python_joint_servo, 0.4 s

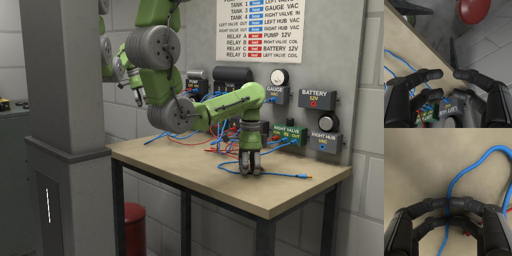R joints 4 -19 25 94 137 124 86, 386 -219 -2, 0 0 -100, 68 73 0, 0, tips 18 -7 131, 18 9 131, -18 7 131, -18 -9 132. L joints 42 5 48 53 65 -132 -120, 489 469 134, 22 -19 -96, 65 76 0, 14, tips 19 15 130, 18 -15 130, -18 -15 130, -18 15 130. Torso joints 821. Base. Camera -514 -889 395, 68 70 -21, 72 -69 0
right.servo_j([0.075, -0.330, 0.431, 1.639, 2.392, 2.160, 1.497])
right.gripper.move(0.000)
right.move_thumb(0.018, -0.007, 0.131)
right.move_index(0.018, 0.009, 0.131)
right.move_middle(-0.018, 0.007, 0.131)
right.move_ring(-0.018, -0.009, 0.132)
left.servo_j([0.735, 0.093, 0.846, 0.932, 1.142, -2.296, -2.089])
left.gripper.move(0.014)
left.move_thumb(0.019, 0.015, 0.130)
left.move_index(0.018, -0.015, 0.130)
left.move_middle(-0.018, -0.015, 0.130)
left.move_ring(-0.018, 0.015, 0.130)
torso.move(0.821)
base.move(0.000, 0.000, 0.000)

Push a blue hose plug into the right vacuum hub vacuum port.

right.servo_j([0.081, -0.348, 0.474, 1.660, 2.346, 2.233, 1.447])
right.gripper.move(0.014)
right.move_thumb(0.018, -0.016, 0.130)
right.move_index(0.018, 0.016, 0.130)
right.move_middle(-0.018, 0.016, 0.130)
right.move_ring(-0.018, -0.014, 0.131)
left.servo_j([0.736, 0.090, 0.848, 0.934, 1.144, -2.298, -2.089])
left.move_index(0.018, -0.015, 0.131)
left.move_middle(-0.018, -0.015, 0.131)
